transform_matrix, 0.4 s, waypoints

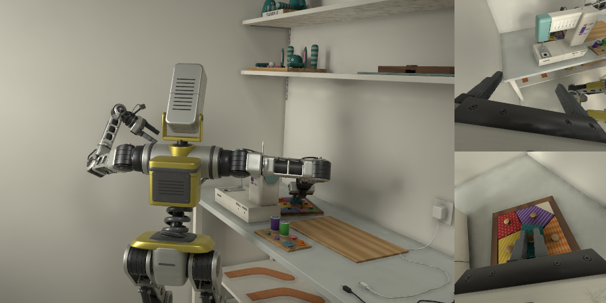R 523 -446 56, 77 19 -61, 24 -97 0, 14. L 489 238 317, 28 -77 -57, -96 -18 -23, 110. Base. Camera -1688 -405 646, 98 13 -17, 14 -99 3
right matrix: 0.596 0.239 0.767 0.523 0.144 -0.971 0.191 -0.446 0.790 -0.004 -0.613 0.056; gripper: 0.014
left matrix: -0.076 -0.956 0.282 0.489 -0.610 -0.180 -0.772 0.238 0.789 -0.231 -0.570 0.317; gripper: 0.110
base: 0.000 0.000 0.000

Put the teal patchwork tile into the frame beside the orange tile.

right matrix: 0.601 0.239 0.762 0.523 0.152 -0.971 0.184 -0.446 0.784 0.005 -0.620 0.043; gripper: 0.000
